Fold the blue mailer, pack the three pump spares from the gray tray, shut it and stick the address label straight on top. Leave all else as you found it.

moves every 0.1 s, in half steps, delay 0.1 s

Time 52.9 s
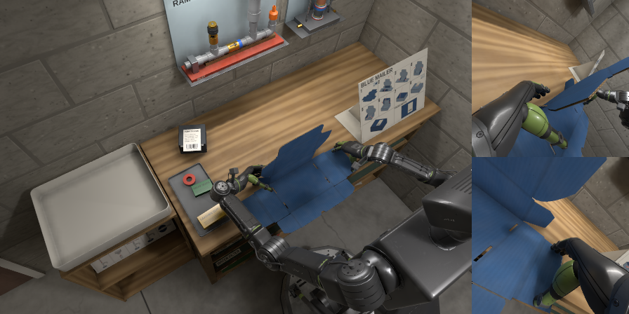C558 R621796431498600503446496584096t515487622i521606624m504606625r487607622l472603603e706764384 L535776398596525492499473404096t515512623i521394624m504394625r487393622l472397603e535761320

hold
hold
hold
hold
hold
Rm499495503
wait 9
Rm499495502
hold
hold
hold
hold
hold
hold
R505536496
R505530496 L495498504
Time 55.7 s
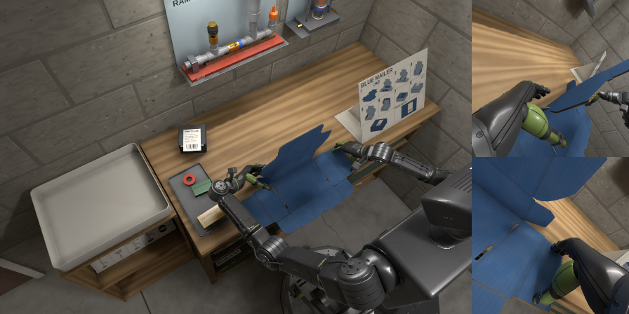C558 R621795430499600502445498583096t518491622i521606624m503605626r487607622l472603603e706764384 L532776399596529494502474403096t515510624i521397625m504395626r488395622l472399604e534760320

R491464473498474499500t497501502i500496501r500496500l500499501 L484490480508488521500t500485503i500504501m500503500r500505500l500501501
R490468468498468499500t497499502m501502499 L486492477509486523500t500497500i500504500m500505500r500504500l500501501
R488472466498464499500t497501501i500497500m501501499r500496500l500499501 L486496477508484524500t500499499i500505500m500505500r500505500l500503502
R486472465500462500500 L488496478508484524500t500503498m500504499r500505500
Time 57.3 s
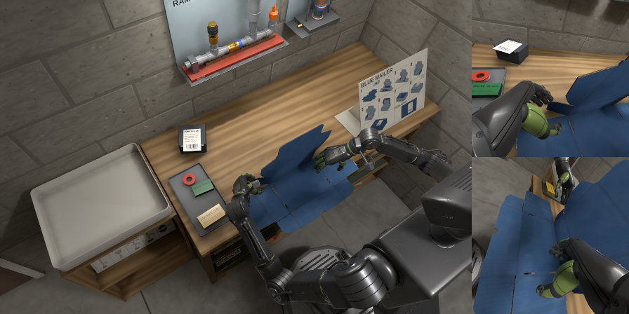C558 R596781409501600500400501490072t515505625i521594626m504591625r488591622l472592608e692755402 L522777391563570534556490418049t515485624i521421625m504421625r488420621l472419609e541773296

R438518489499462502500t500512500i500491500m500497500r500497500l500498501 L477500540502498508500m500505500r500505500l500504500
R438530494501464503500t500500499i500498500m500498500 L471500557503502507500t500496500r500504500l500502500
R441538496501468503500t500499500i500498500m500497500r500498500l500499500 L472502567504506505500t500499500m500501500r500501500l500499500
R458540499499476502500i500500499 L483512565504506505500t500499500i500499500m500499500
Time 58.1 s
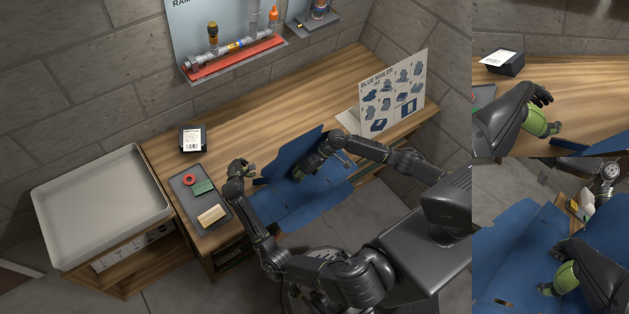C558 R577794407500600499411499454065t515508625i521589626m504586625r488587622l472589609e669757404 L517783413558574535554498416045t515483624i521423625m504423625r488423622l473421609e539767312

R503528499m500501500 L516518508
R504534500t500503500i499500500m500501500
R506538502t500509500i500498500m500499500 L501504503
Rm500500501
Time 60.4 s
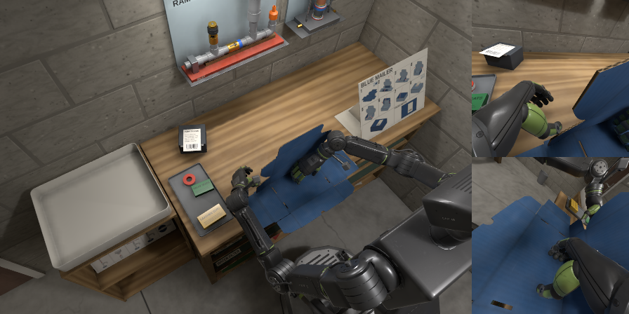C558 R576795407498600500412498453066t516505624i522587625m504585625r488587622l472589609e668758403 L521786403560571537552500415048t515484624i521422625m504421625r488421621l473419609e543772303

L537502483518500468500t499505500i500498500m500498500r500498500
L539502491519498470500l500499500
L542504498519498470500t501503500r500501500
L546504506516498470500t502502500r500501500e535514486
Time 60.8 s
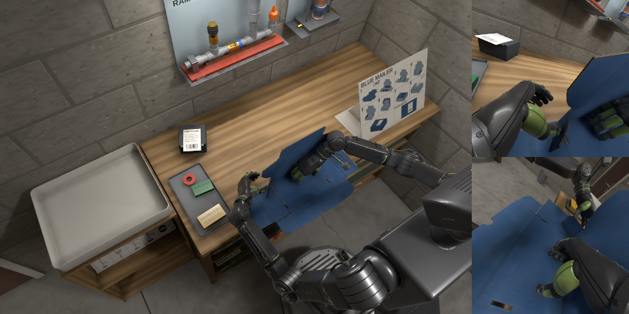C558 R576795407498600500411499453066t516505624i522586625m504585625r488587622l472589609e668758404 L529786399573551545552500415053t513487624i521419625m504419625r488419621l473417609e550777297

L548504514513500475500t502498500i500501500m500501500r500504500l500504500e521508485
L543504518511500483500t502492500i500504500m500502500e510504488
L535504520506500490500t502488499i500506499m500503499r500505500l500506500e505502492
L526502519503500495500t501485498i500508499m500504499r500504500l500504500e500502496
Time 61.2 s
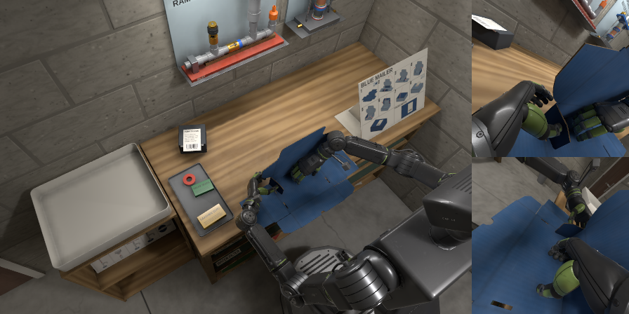C558 R576795407498600500411499453066t516505624i522586625m504585625r488587622l472589609e668758403 L539786400581532550553500415050t514485624i521420625m504420625r488422622l473419609e556779294

L520502517t501493499i500504500r500505500l500505500e497500498
L514502516t500499500i500501500m500502500e494498498
L509502515t500500501i500502500m500504500r500505500l500505500e494498501
L508502514
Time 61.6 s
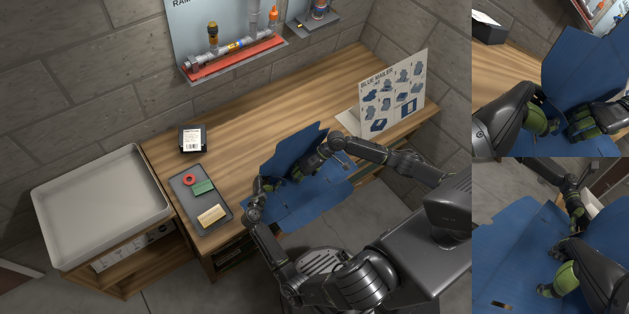C558 R576795407498600500411499453066t516505624i522586625m504585625r488587622l472589609e668758404 L544786403581529550553500415034t516474623i521427625m504424624r488427622l473425609e555779294

L506500513t500498500i500503500r500503500l500503500
L507500511t500497499i500503500m500503500r500503500l500503500e494498501
L504502509e491496499
L500502507t500497500i500502500r500502500l500502500
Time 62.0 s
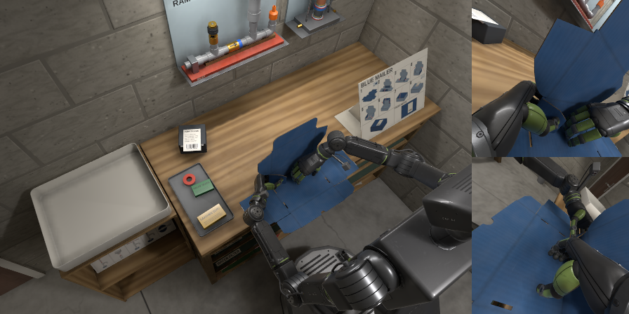C558 R576795407498600500411499454066t516505624i522586625m504585625r488587622l472589609e668758404 L546786406581529550552500415030t515473623i521430625m504428624r488431622l473429609e554779295

Li500502500m500502500r500502500l500502500
hold
Lt500497500i500502500m500502501r500502500l500502500
Lt500496499i500503500m500502500r500502500l500502500
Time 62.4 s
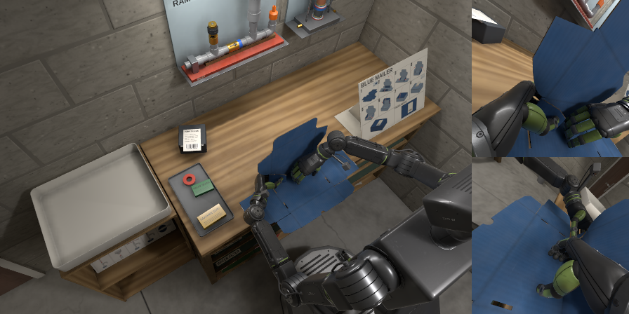C558 R576795407498600500411499454066t516505624i522586625m504585625r488587622l472589609e668758403 L546786406581529550553500415025t515471624i521432625m504430624r488434622l473432609e554778295

Lt501494499i500504500m500503500r500502500
Lt501493498i500505499m500503499r500502500l500502500
Lt501493499i500506499m500503500r500502500l500502500
Lt500493498i500507498m500503499r500502500l499503500
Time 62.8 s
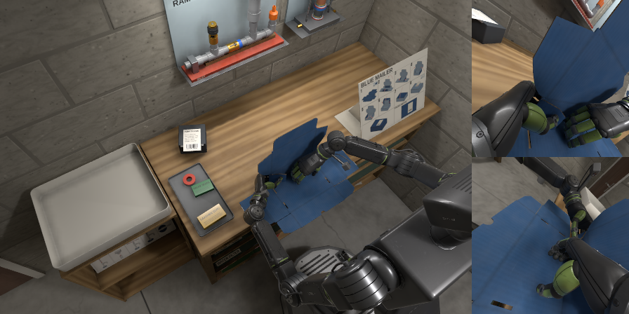C558 R576795407498600500411499453066t516505624i522586625m504585625r488587622l472589609e668758403 L546786406581529550553500415019t516468623i521433625m504433625r488436621l473433609e554778295

L499500502t500493499i500507499m500503500
L497500498t500494498i500507498r500502500l500502500
L491500492t500498499i500503499r500501500
L481500481t500502500i500499500m500499500r500499500l500499500
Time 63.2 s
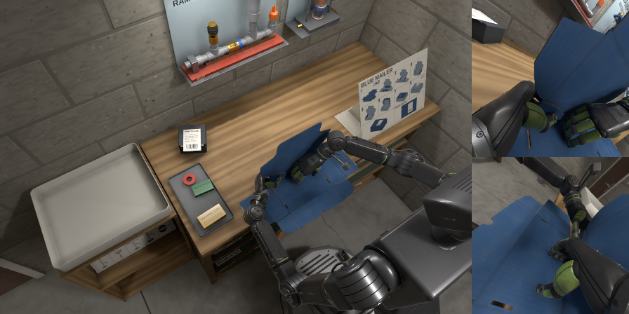C558 R576795407498600500411499454066t516506624i522587625m504585625r488587622l472589609e668758403 L546786406581529550553500415009t516461622i521439624m504437624r488438622l472437609e554778294

L469500471497500501500t500503501i500497501m500498500l500498500
L455500467495500504500t500505501i500495501m500496500r500497500l500496500
L448496462494500506500t500501500i500499500m500499500r500501499l500499500
L451488450490502505500t500503500i500498500m500498500r500500499l500497500
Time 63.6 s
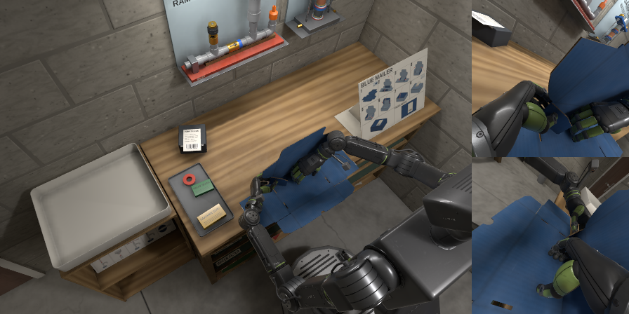C558 R576795407498600500411499453066t516506624i522587625m504585625r488587622l472589609e668758403 L540786400581531550553500415016t515465622i521435625m504434625r488434622l473435609e551777290

L466480438486506500500t500510501i500493500m500492500r500490500l500489500
L486474425484510495500t500523502i500481501m500482501r500479500l499481500
L505478413490512489500t500513501i500492500m500493500r500490500l500490500
L526492410501516487500t500519501i500486500m500486500r500487500l500486499
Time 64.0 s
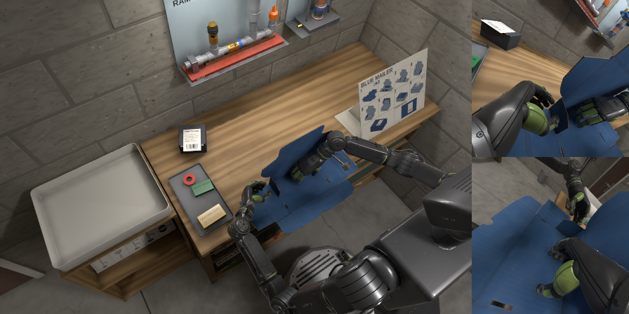C558 R576795407498600500411499453066t516505624i522586625m504585625r488587622l472589609e668758403 L532782386582536544549492413034t515475624i521426626m504425625r488426622l472423610e543774280

L543504414511518483500t500506500i500497499m500497500r500497500l500496500
L553510415516516479500t500515500i500486500m500486500r500486500l501491498
L560512417518514478500t500505500i500496500m500496500r500495500l500498499
L562512421517512480500t500510500i500490500m500491500r500490500l500493498
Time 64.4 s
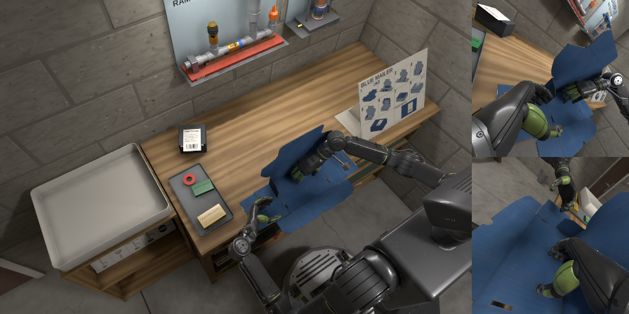C558 R576795407498600500411499454066t516505624i522586625m504585625r488587622l472589609e668758403 L541781366590523536538492408061t515491624i521415625m504414625r488414622l473412609e550774265

L564512422517508480500t500507500m500494500l499494498
L566514421516506479500i500494500r500495500l500494498
L567516424513504480500
L565520427509504478500
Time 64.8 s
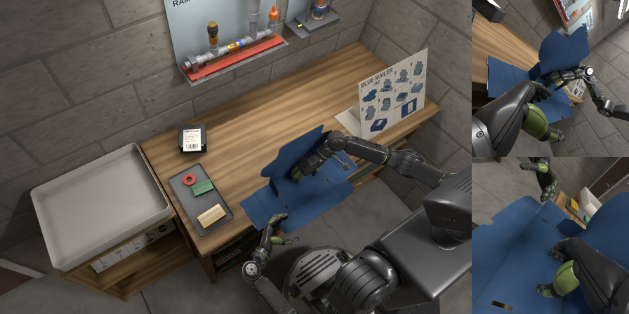C558 R576795407498600500411499454066t516505624i521586625m504585625r488587622l472589609e668758403 L555783347595505532532499405081t515501624i521405625m504405625r487405622l472405607e566774253

L560532439508502477500
L550554463508498477500
L541572491508494477500e527510517
L533584516509492475500e500520533
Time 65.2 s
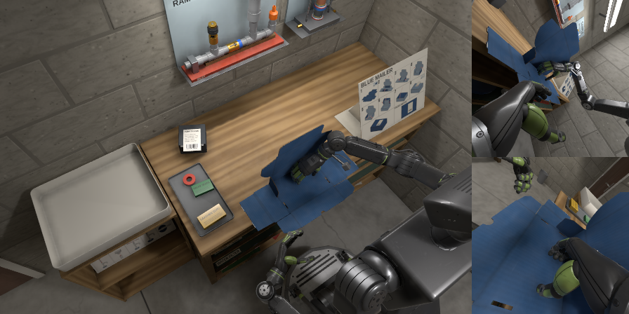C558 R576795407498600500411499454066t516505624i521586625m504585625r488587622l472589609e668758403 L568790333594487532532501405083t515502624i521404626m504404625r487404622l473403606e580772247

L523580538508494479500e483526549
L516556560505496484500e476526556
L511530569502498489500e477520552
L504514557502498494500e485514538
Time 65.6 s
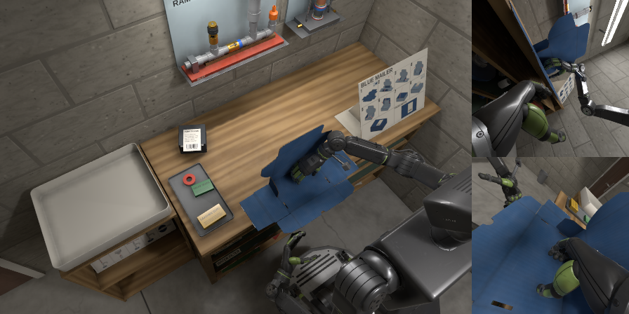C558 R576795407498600500411499454066t516505624i521586625m504585625r488587622l472589609e668758404 L574805340589470535537501407083t515502624i521404626m504404625r487404622l473403606e578777257

L501504536
L500500519
hold
hold
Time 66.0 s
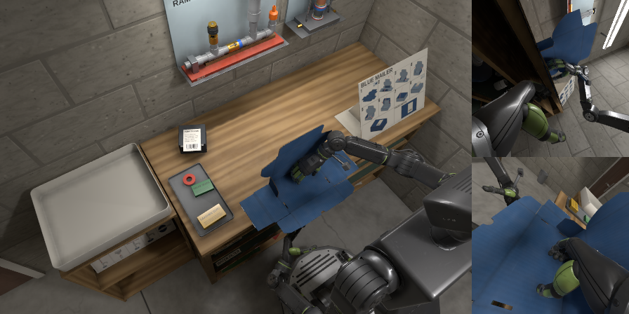C558 R576795407498600500411499454066t516505624i521586625m504585625r488587622l472589609e668758404 L575806349588467535537501407083t515502624i521404626m504404625r487404622l473403606e576779263

L499490502497500501500
L501478503498498503500t500499500l500501500
L502462508496496510500t500494501i499502500m500502500
L503450514492494516500t500497500i500503500m500503500r500502500l500502501
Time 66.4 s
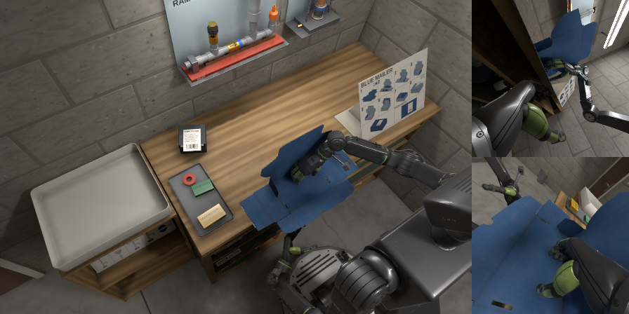C558 R576795407498600500411499454066t516505624i521586625m504585625r488587622l472589609e668758404 L575804349588469536538501407083t515502624i521404626m504404625r487404622l473403606e577778261

L504448519491492522500t500496500i500501500m500501500
L507452523489490529500t500492500i502503500m500502500r500505500l500503502
L506460525489490533500t500487500i502506501m500504500
L505466527489492536500t500491500i502505500r500505500l500504502
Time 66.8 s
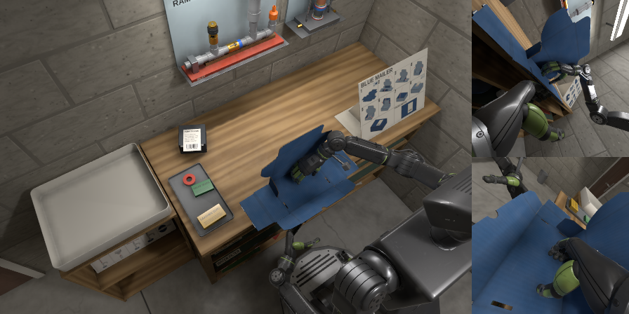C558 R576795407498600500411499454066t516505624i521586625m504585625r488587622l472589609e668758404 L576795352589486543543500410074t515496625i519408626m504406625r488407622l473405607e579774252

L505472527489494536500t500490500i502506500m500506500
L503474525488496537500i502504500m500506500r500504500l500504501
L501474529488498537500t500506500i501500500m501502500
L498474529485498538500t500507500i500501500m502501500r500504500l500503500
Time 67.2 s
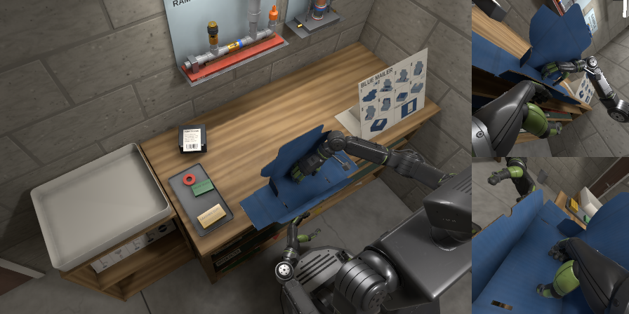C558 R576795407498600500411499454066t516506624i521586625m504585625r488587622l472589609e668758404 L577790356587513548548503412054t515484625i521415626m503415625r488412622l473411609e577771246

L494476532485498538500l500504500
L493478533485500538500t500500499i500502500m502500500r500503500l499499499
L488482537485502538500t500496500i500500499m501500500l498497498
L485486538484502537500t500491499i500503499m500502499r500503500l498497498
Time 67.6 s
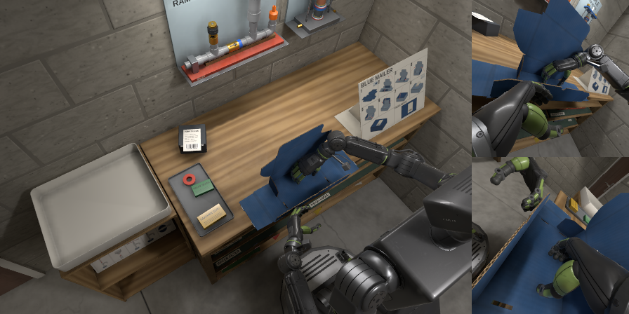C558 R576795407498600500411499454066t516506624i521587625m504585625r488587622l472589609e668758404 L576786362579541546548507412058t515490625i521416626m504419625r488415622l474419611e567770245

L484488540482502536500t500486498i500506499m500503499l499498498
L484492540482502536500t500491499i500505500r500503500l499499498
L483496539481502538500t500504501i500501501m500498501e492526568
L483498539479502537500t500507501i500500501m500499500r500501499
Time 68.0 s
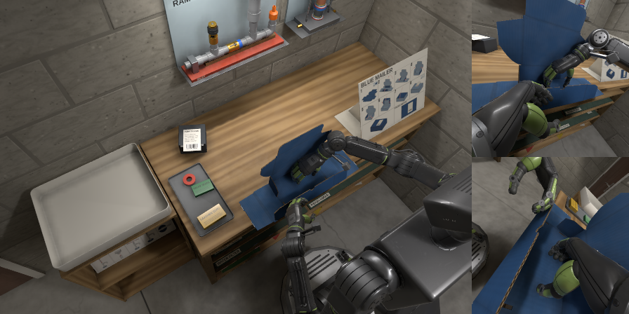C558 R576795407498600500411499454066t516506624i521587625m504586625r488587622l472589609e668758404 L573784369563568538544509411041t515478623i521422625m504422625r488421622l473418610e563776259

L485502538480504535500l500501500
L485508535482504532500t500501500i500502500m500501500l500501500
L486516529486502526500l499500500
L489522521488502519500r499496501
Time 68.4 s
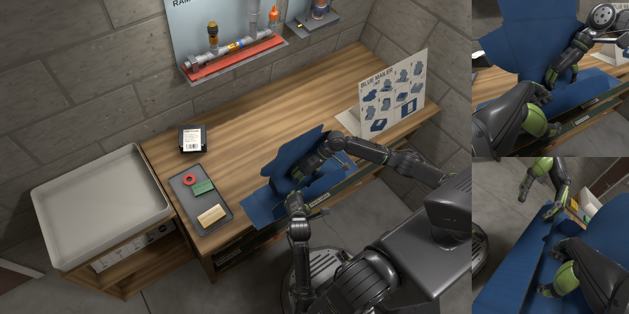C558 R576795407498600500411499454066t516506624i521587625m504586625r488587622l472589609e668758403 L570784375547584529541509409048t515485624i521421626m504421625r488424621l473421610e560778270

L493522512
L494520506r499495501l498496499
L495520504r499494501
Lr498493501l498495499
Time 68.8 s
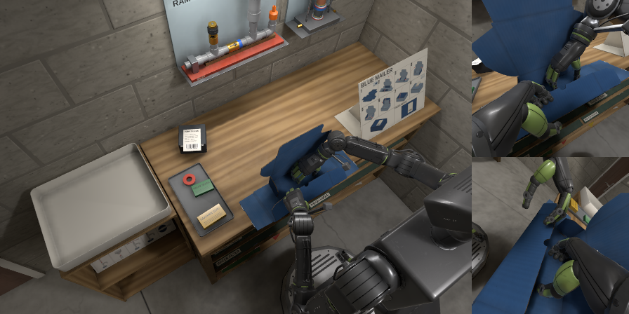C558 R576795407498600500411499454066t516506624i521587625m504586625r488587622l472589609e668758403 L569786377539588526540509409047t515484624i521422626m504422625r488425621l474423609e559779274

Lr498492502
hold
Lr498492502l497496500
Lr497491502
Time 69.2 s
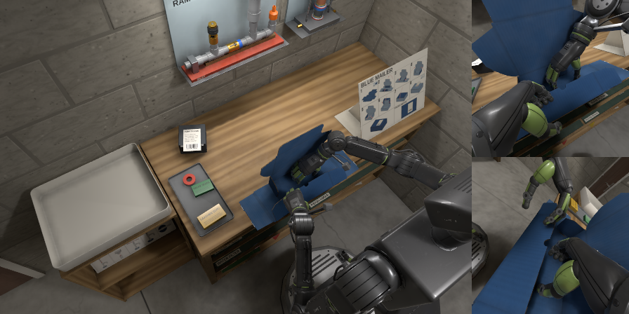C558 R576795407498600500411499454066t516506624i521587625m504586625r488587622l472589609e668758403 L569786377539588526540510409047t515484624i521422626m504422625r488424621l474421609e560779274

Ll497496500
Lr497490501l497496500
L494518506r497490501l497495500
Lr497489501
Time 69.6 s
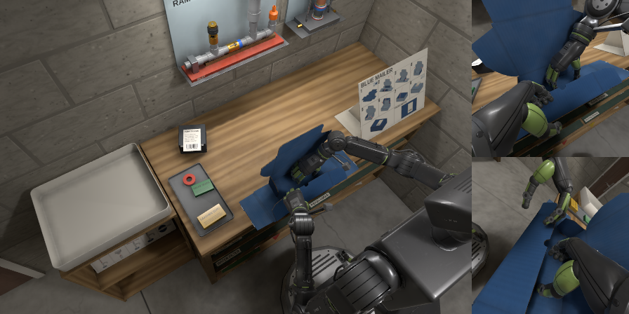C558 R576795407498600500411499454066t516506624i521587625m504586625r488587622l472589609e668758403 L569786377539588526540510409047t515484624i521422626m504422625r488424621l473420609e560779274

hold
hold
Lr497489501
Ll497495500
Lr497488501
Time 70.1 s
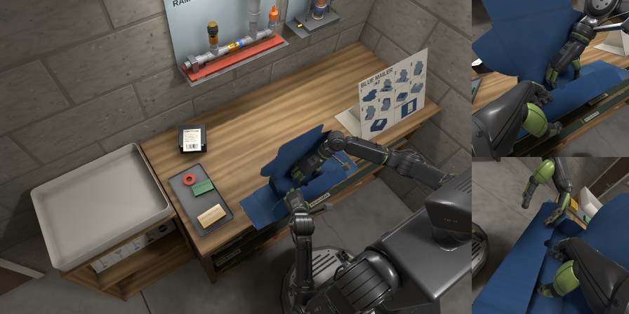C558 R576795407498600500411499454066t516506624i521587625m504586625r488587622l472589609e668758403 L569786377539588526540510409047t515484624i521422626m504422625r488423621l473420609e560779274

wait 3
Lr497488501
hold
hold
Lr497487501
Ll498495499
hold
hold
L493514503497502493500t500501500i500499500m500499500r497486500l498495499
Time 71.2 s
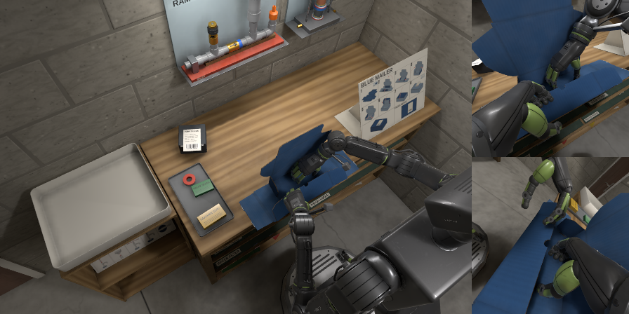C558 R576795407498600500411499454066t516506624i521587625m504586625r488587622l472589609e668758403 L569786377539588526540510409047t515484624i521422626m504422625r487422622l473419609e560779274

L496506495501500487500
L500500488507500478500t500502500i500498500m500498500r498484500l498494499
L502496478511498471500
L506496471512498465500t500503500i500497500m500498500r499488499l499497500
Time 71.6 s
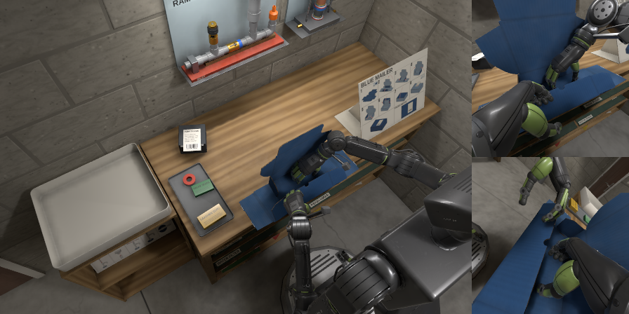C558 R576795408498600500411499454066t516506624i521587625m504586625r488587622l472589609e668758404 L570785375548582531541510409050t515485624i521421626m504420625r486414622l471414608e560778270

L510502469515500462500m500498500r500493499l501501501
L511512467516500463500t500503500i500497500m500497500
L510516466516498463500r500499500l502502501
L507518462515498462500t500503500i500497500m500497500r500501500l501499500
